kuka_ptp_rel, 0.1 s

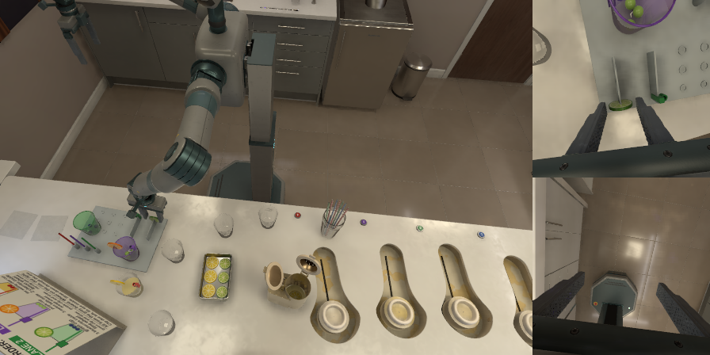R joints 112 12 -90 79 -70 98 -112, 621 2 396, 0 0 -100, 0 -100 0, 128. L joints 30 113 -75 128 75 -37 -69, 272 585 58, 14 -1 -99, 99 -10 14, 52. Torso joints 844. Base. Camera -222 1100 1202, 4 -55 -83, -100 -9 1

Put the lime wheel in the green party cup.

L: PTP_REL {A1 -0.05, A2 -0.07, A3 -0.12, A4 0.01, A5 -0.29, A6 0.10, A7 0.22}
